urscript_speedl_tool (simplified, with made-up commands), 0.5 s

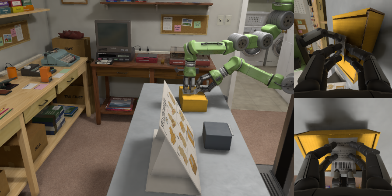R 255 552 1402, 0 100 0, 3 0 100, 29, tips 18 -23 146, 18 23 146, -18 22 146, -18 -22 146. L 321 537 1400, -81 59 1, 59 81 -2, 5, tips 19 11 147, 18 -9 146, -18 -10 146, -18 11 147. Base. Camera 1522, 0 40 92, 100 -1 0

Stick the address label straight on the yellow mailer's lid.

right: speedl(in_tool([0.000, 0.000, 0.000, 0.00, 0.00, 0.00]), a=5)
right: rq_move(193)
right: set_thumb([0.000, 0.000, 0.000])
right: set_index([0.000, 0.002, 0.001])
right: set_middle([0.000, 0.000, 0.000])
right: set_ring([0.000, -0.002, -0.001])
left: speedl(in_tool([0.000, 0.000, 0.000, 0.00, 0.00, 0.00]), a=5)
left: rq_move(229)
left: set_thumb([0.000, 0.007, 0.000])
left: set_index([0.000, -0.004, 0.001])
left: set_middle([0.000, -0.003, 0.001])
left: set_ring([0.000, 0.006, -0.002])
set_base([0.000, 0.000, 0.000])
